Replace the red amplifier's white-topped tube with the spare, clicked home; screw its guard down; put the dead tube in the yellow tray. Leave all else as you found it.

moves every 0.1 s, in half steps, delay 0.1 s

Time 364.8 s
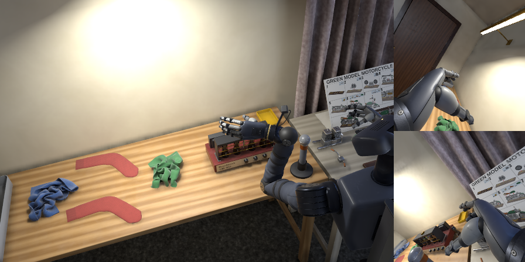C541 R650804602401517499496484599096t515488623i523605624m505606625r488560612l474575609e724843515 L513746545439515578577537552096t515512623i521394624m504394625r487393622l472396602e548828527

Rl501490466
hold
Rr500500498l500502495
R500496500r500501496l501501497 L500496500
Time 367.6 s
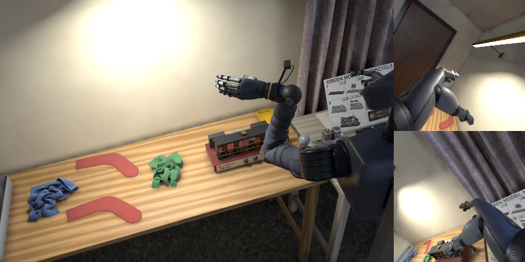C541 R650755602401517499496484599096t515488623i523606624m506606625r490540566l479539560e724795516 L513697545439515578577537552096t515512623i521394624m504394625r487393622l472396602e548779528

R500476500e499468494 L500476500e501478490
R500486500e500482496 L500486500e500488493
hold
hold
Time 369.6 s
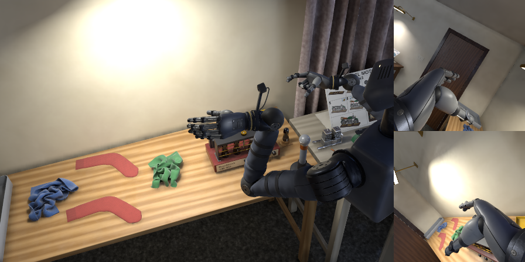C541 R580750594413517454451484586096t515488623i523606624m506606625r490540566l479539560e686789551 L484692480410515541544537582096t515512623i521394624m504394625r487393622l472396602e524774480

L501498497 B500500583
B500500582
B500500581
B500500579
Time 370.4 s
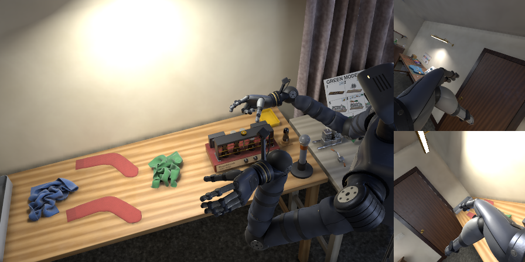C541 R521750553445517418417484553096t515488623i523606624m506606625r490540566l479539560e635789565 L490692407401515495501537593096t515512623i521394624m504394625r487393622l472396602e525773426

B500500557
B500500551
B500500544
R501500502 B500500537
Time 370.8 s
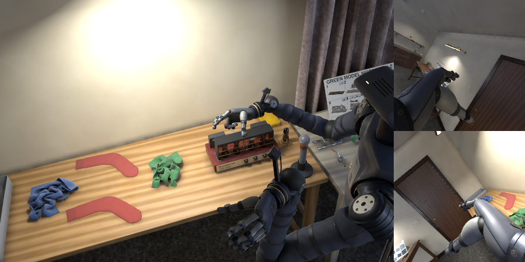C541 R506750531460517410409484537096t515488623i523606624m506606625r490540566l479539560e615789563 L501692383404515477484537592096t515512623i521394624m504394625r487393622l472396602e532773408

L499500503 B500500529
R502500503 B500500521
B500500513
L499498503
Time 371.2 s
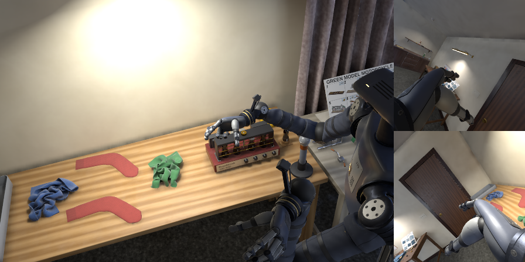C541 R499750519469517407405484529096t515488623i523606624m506606625r490540566l479539560e606789561 L508692371406515468476537590096t515512623i521394624m504394625r487393622l472396602e537774399

B502500495
R501500502 B506500483
R499500503 B511500471
R497502506 L494500506 B516500460
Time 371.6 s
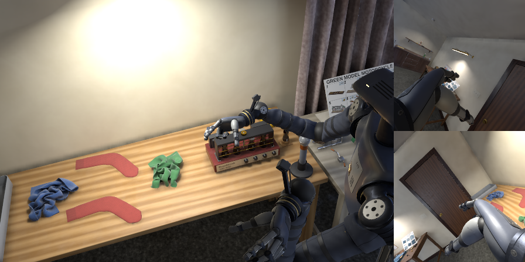C541 R500749521468517407406484530096t515488623i523606624m506606625r490540566l479539560e606789562 L506692372406515469477537590096t515512623i521394624m504394625r487393622l472396602e535773400

B520499450
B522499441
L500500504 B525498435
R504498502 B528498429
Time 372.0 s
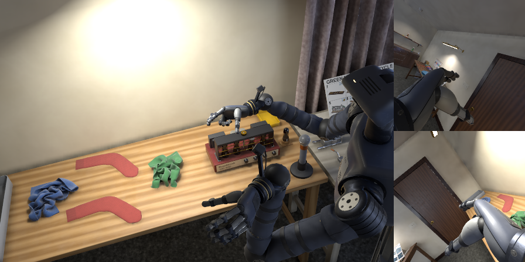C541 R502750542455517413411484543096t515488623i523606624m506606625r490540566l479539560e614789567 L487692394403515483490537592096t515512623i521394624m504394625r487393622l472396602e521773417

B529498426
L498500504 B530498424
B530498423
B529498424
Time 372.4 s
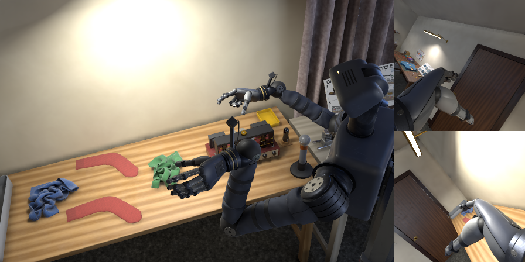C541 R513750573436517425423484562096t515488623i523606624m506606625r490540566l479539560e627789572 L465692433401515506511537592096t515512623i521394624m504394625r487393622l472396602e503774447

B528498428
B526498434
B523498441
B520499449
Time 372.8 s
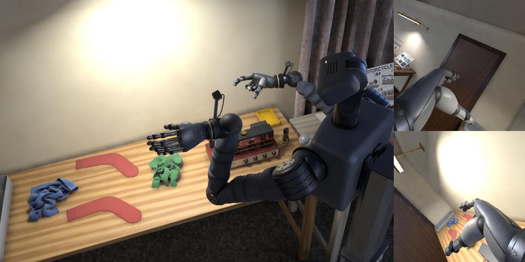C541 R531750601421517441439484577096t515488623i523606624m506606625r490540566l479539560e642789574 L453692474405515527531537587096t515512623i521394624m504394625r487393622l472396602e493774480

R500498496 B517499459
L501500495 B513499469
B508499480
R500498496 L500498493 B503500491
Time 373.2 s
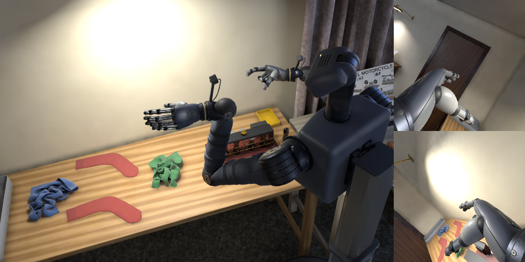C541 R543750615414517452449484585096t515488623i523606624m506606625r490540566l479539560e650789574 L450692500409515539542537583096t515512623i521394624m504394625r487393622l472396602e490774500

R497498495 L501498490
hold
hold
hold
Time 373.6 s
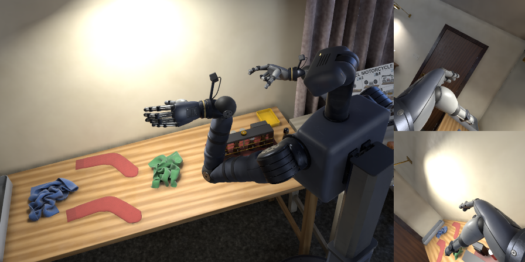C541 R545750616413517453450484585096t515488623i523606624m506606625r490540566l479539560e651789574 L450692502410515541544537582096t515512623i521394624m504394625r487393622l472396602e490773502

hold
hold
hold
hold
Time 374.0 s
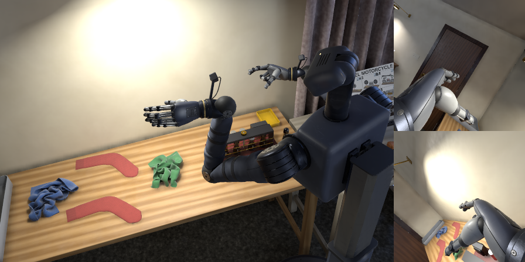C541 R545750616413517453451484586096t515488623i523606624m506606625r490540566l479539560e651789574 L450692502410515541544537582096t515512623i521394624m504394625r487393622l472396602e490773502

Re514490508
Re540468525
Re559448537
Re560438539
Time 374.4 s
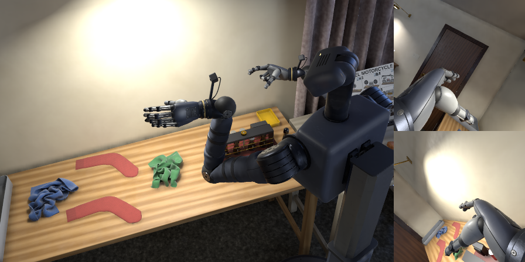C541 R545750616413517453451484585096t515488623i523606624m506606625r490540566l479539560e655786576 L449692502410515541544537582096t515512623i521394624m504394625r487393622l472396602e490774502

Re552434537
Re543434533
R499500498e536436530
Re530438527
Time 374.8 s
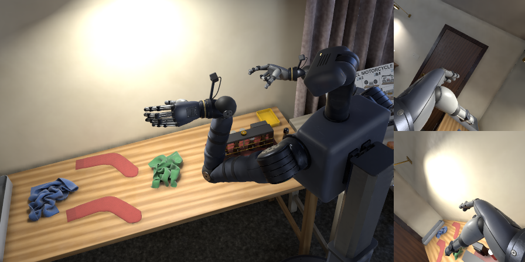C541 R545750616413517453451484585096t515488623i523606624m506606625r490540566l479539560e666772584 L450692502410515541544537582096t515512623i521394624m504394625r487393622l472396602e490773502

Re523442523
Re517448520
Re512456516
Re508462514
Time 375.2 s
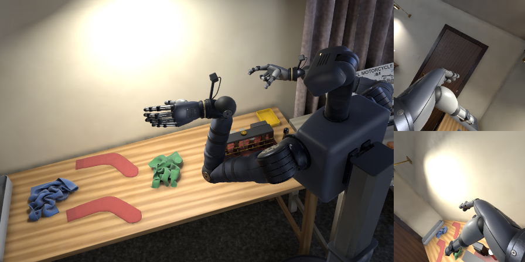C541 R545750616413517453451484586096t515488623i523606624m506606625r490540566l479539560e672759589 L450692502410515541544537582096t515512623i521394624m504394625r487393622l472396602e490774502

hold
hold
R500500500499500498500t500501500i500498501m500499500 L499502503500502500500t500499500i500501500m500501500r500501500l500501500
R495504499497500490500t500509501i500488501m500491500 L500518519497508502500t500491501i500509501m500509500r500509500l500507504
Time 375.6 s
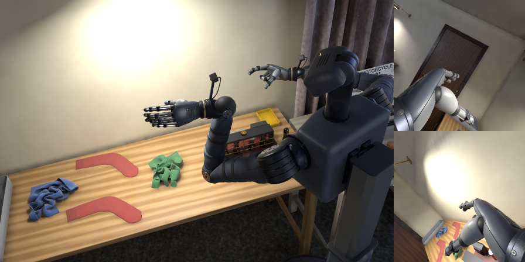C541 R545750616413517453451484586096t515488623i523606624m506606625r490540566l479539560e673754591 L450692502410515541544537582096t515512623i521394624m504394625r487393622l472396602e490773502

R489508497493500483500t500512501i500486501m500488500 L501536537495518503500t500488501i500513501m500512500r500512500l500508504
R486512496489502477500t500514501i501489500m500488500 L499552554494526506500t500487501i500513501m500512500r500512500
R486516496485502471500t500510500i501490499m500488500 L499560561492528507500t500494500i500505500m500505500r500505500l501507503e543572440
R486518499485502467500t500508500i500489500m500488500 L497566567491532508500t500496500i500503500m500505500r500505500e543568428
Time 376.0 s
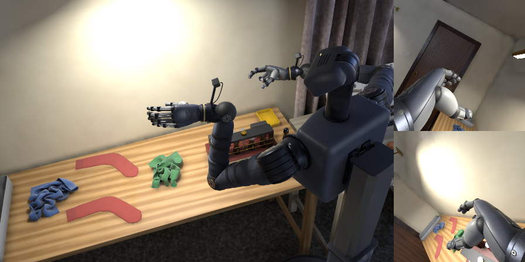C541 R543752616415524452450495586078t515500624i523591626m506595625r490540566l479539560e672742596 L450699510415515551552541575079t515500624i521408626m504406625r488405622l472404606e495783497

R483520498484504465500t500509500i500488500m500488500 L498570571491534508500t500494500i500502500m500502500e544562421
R483520498484504465500t500512500i500495500m500489500 L499572573491534508500t500499500i500501500r500501500l500501500e543550419
R480520498485502467500t500510500i500495500m500495500 L499570573490534506500m500501500r500501500e534538420
R480520498485502467500t500503500i500497500m500496500 L499568573490536506500e524526423
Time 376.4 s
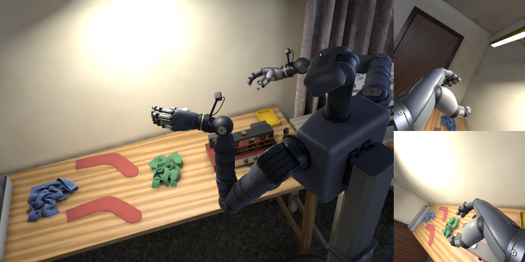C541 R540757615422538450453517587052t515512625i524578625m506579625r490540566l479539560e667733600 L450714526429514569566549557069t515494624i521411626m504409625r488410622l473409608e505796481

R480520498484502465500t500498500i500499500m500499500 L499568570490536506500e516518428
R480520498484502465500t500505499i500497499m500496499r500500499l500500499 L501568564489534504500e504510435
R479518496485502467500t500501500i500499500m500499500l501500500 L503564563488534503500e492500440
R479520496485502467500t500507499i500496500m500496499l500500499 L503560561487534501500e481490444
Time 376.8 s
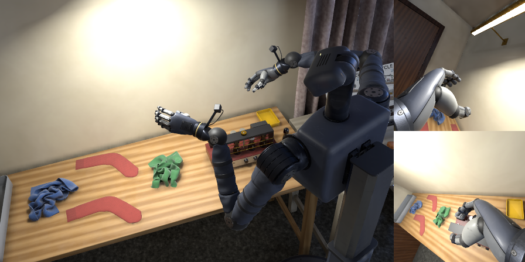C541 R536762615433550446462539584044t515516624i524576625m506575625r490540566l479539560e657730604 L451729542449518584576556534071t515496624i521411626m504410625r488410622l473408608e508800465

R480522498484504465500t500500501i500501500m500501500l500500501 L506558557485534502500
R479522496486504464500t500499500i500501500 L509558550484534500500
R481522495489504465500r500500501 L510554548483532498500
R482526492493508465500t500499500 L512552544482532497500
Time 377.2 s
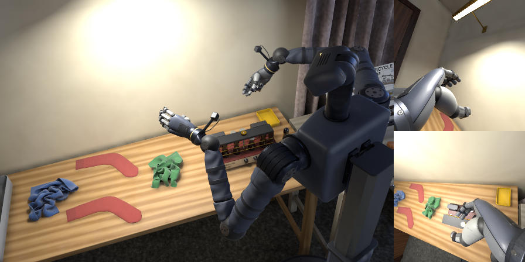C541 R532767614445559441476557579040t515519624i524575625m506575625r490540566l479539560e644726606 L454743555471527592581559508071t515496624i521411626m504410625r488410622l473408608e503797454

R482528492496510465500l500500499 L514548540480532498500
R483532491501512467500 L517546536479530496500
R485532490506514466500 L517544532479530496500
R488532488509516469500 L518540531478530494500
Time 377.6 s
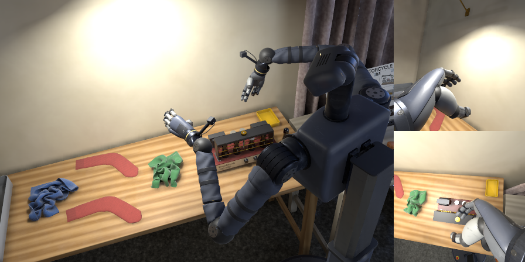C541 R528773612458569442498563577042t515518624i524575625m506575625r490540566l478539559e629722607 L458755564494541591581556480071t515496624i521411626m504410625r488410622l473408608e492790447

R491532484515518470500 L518542531478530494500
R494534485519518473500 L518542531478528494500
R494534485522516475500 L518542531478528494500
R494532485523516477500 L518540531478530494500
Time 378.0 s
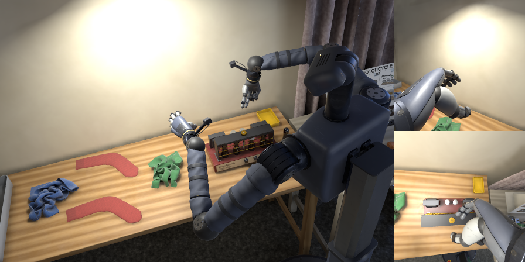C541 R526781610468583454522553582042t515518624i524575625m506575625r490540566l478539559e617719605 L463765571515555582576547455071t515496624i521411626m504410625r488410622l473408608e480777444

R495532484523516477500 L518542531476530495500
R495532484523518477500 L517542532477528497500
R493532483525518479500 L518542534479528496500
R494534485525516479500 L518542534478530494500
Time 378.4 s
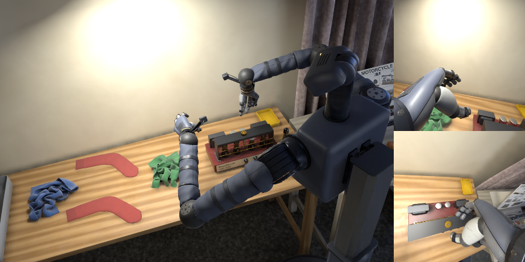C541 R526789607480594473540533585042t515518624i524575625m506575625r490540566l478539559e604718601 L469775577534566567565534432071t515496624i521411626m504410625r488410622l473408608e470765449

R495534484523516477500 L519542533478530494500
R495536484522516478500 L520544534478530494500
R496540486521514481500 L523544535478530494500
R497544490515510486500 L523542535479528496500
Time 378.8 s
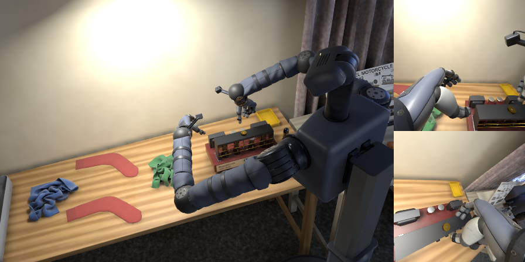C541 R525797605494599492555510583042t515518624i524575625m506575625r490540566l478539559e590720594 L473786584550573546549519415071t515496624i521411626m504410625r488410622l473408608e467761461

R499548494508506493500 L522542533479528496500
R502534499 L520538530481524495500
L516528523486518496500
L510516513493510500500
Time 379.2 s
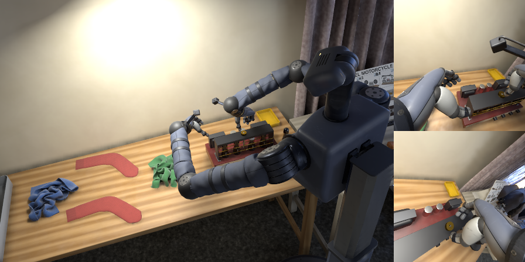C541 R525806604500600500559500580042t515518624i524575625m506575625r490540566l478539559e583727589 L478795590561576522531503405071t515496624i521411626m504410625r488410622l473408608e470762478

hold
L499500498500500500500
hold
hold
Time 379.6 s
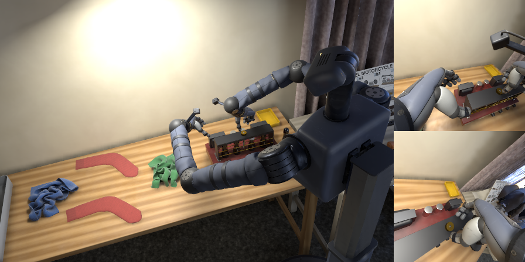C541 R525806604500600500559500580042t515518624i524575625m506575625r490540566l478539559e583727589 L480797592562577517526500404071t515496624i521411626m504410625r488410622l473408608e471762482

hold
L502500499
R500500500t500503500i500498500m500498500
R500514500t500504500i500499500m500499500r500500499
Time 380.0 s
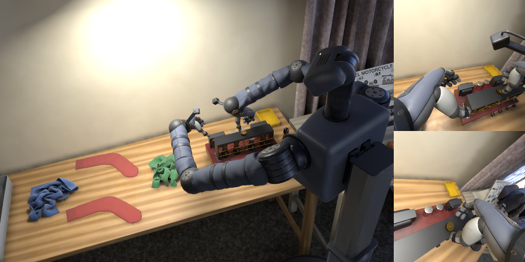C541 R525806604500600499559500581042t515518624i524575625m506575625r490540566l478539559e583727589 L480797592562577517526500404071t515496624i521411626m504410625r488410622l473408608e471762482

R504534502t500502500i500499500
R505540504t500504499i500498500m500499500
R504536502t500501500i500499500
R501530502t500504500i500491500m500491500
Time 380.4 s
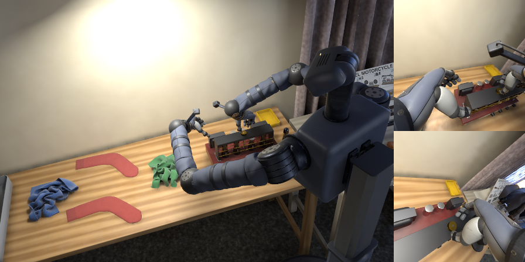C541 R525811604500600499559500581037t515522624i524573625m506574625r490540566l478539559e583730589 L480797591562577517526500404071t515496624i521411626m504410625r488410622l473408608e471762482

R500526500i500491500m500490500r500500501
R501518497t500504500i500495500m500496500
Rt500504500i500497500m500497500
Rt500504500
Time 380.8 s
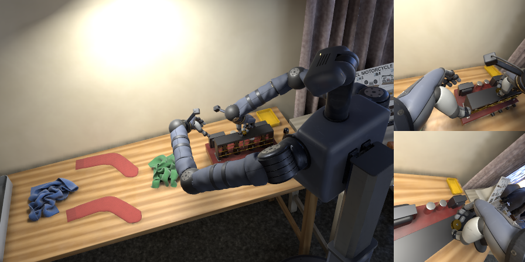C541 R525817604500600499559500581025t515526624i524565625m506565625r490540566l478539559e582734588 L480797591562577517526500404071t515496624i521411626m504410625r488410622l473408608e471762482

R501500502500496500500t500504499r500500499
R501500502500462500500t501510497i499495498m500496498r500500497l501500498
R501500502500420500500t501516495i499492497m500493497e549484541
R503500501500398500500r500500497l501500497e575496553
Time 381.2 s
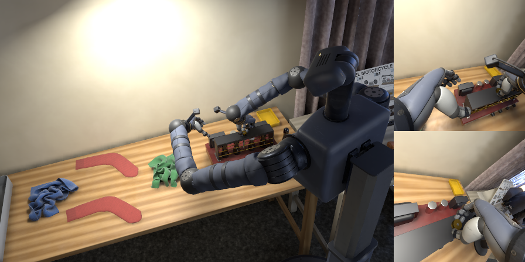C541 R525817604500600500549500587021t516528624i524564625m506564625r490540565l479539559e584732589 L480797591562577517526500404071t515496624i521411626m504410625r488410622l473408608e471762482

R501500502501394502500t500516496i499492498m500493498r500500497
R501500502499392503500t500515496r500500497l500500498
R501498502500390500500r500500497l500500498
R501500502500392500500r500500497l500501498
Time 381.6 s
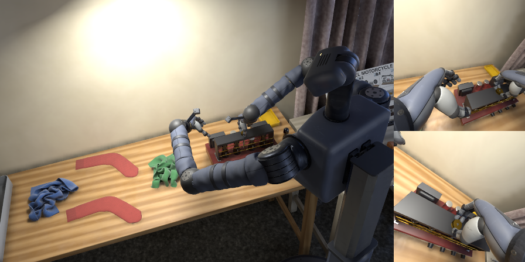C541 R525817604500600500463500593020t516528624i524563625m506563625r490540561l479539555e603727601 L480797591562577517526500404071t515496624i521411626m504410625r488410622l473408608e471763482

R501500502498398501500t500513496i499494498m500494498l500500498
R501500502498464501500t500506499i499498499m500498499r500501500l501500500
R501500502501550502500t500499500i500501500m500501500r500500502l500500501
R499500503500598500500t500498500i500501500m500502500l500500502
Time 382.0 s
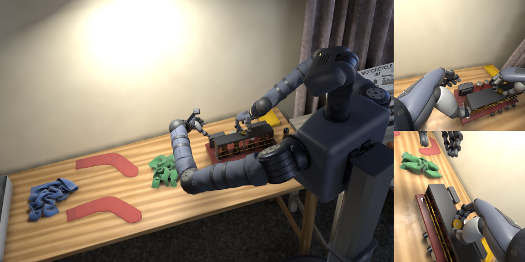C541 R525817604501600500423501564020t516528624i524564625m506564625r491540559l479540553e610724603 L480797592562577517526500404071t515496624i521411626m504410625r488410622l473408608e471763481

R499500503500610500500t500497500i500502500m500503500
R500500500500610500500t500497500i500504500m500504500
R499500498502608499500
R499502498502608499500i500502500
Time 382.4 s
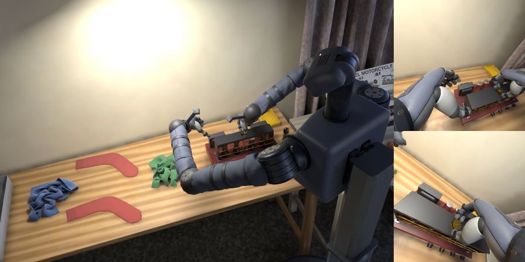C541 R525817605500600499490500600028t516524624i524566625m506567625r491540561l479540555e598732598 L480797591562577517526500404071t515496624i521411626m504410625r488410622l473408608e471763481

R499500498500606500500
R512500500499572498500i500501500m500501500r500500502l500500502
R526500505499528498500i500502500m500502500
R531500514r500500502
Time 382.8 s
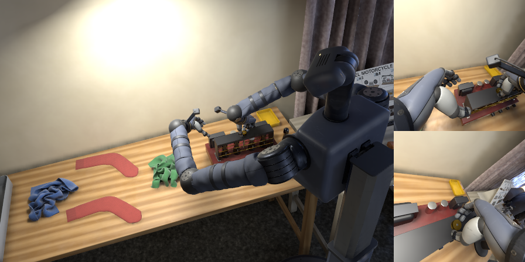C541 R526817605500600500557500582031t516523624i524569625m506569625r491540562l479540556e586739590 L479797591562577517526500404071t515496624i521411626m504410625r488410622l473408608e471763482

R528500520t499503500r500500502l500500502
R520500526
R512500528t501510499
R501500530t504512499
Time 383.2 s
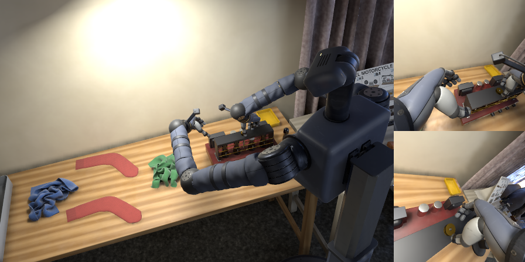C541 R532817607500600499559501581040t512515625i524570625m506571625r491540564l478540558e590738593 L480797591562577517526500404071t515496624i521411626m504410625r488410622l473408608e471763481

R492500530t507513499
R483500522t508508499
R475500513t511505500
R473500497t507500500
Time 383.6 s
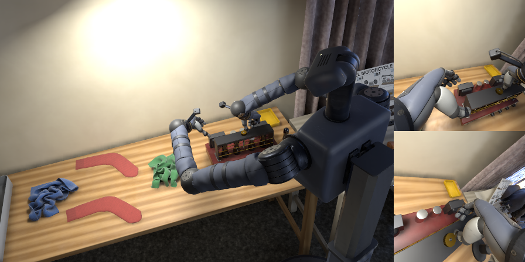C541 R531817612500600500559500581027t513528623i524570625m506571625r491540565l478540559e590738593 L480797592562577517526500404071t515496624i521411626m504410625r488410622l473408608e471763482

R477500488t504497501
R483500480t501495501
R491500477t498492501
R499502475t495491501
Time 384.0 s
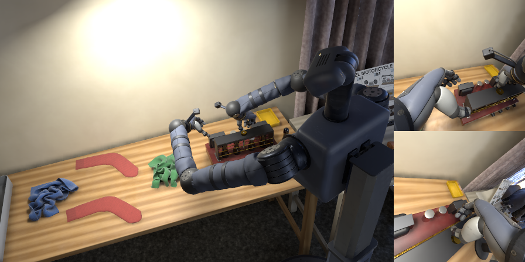C541 R526817611500600500559500581024t522531623i524570625m506571625r491540565l478540559e586739590 L480797592562577517526500404071t515496624i521411626m504410625r488410622l473408608e471763482

R508502474t493489501
R509502481t490490501
Rt488492501
Rt489498500
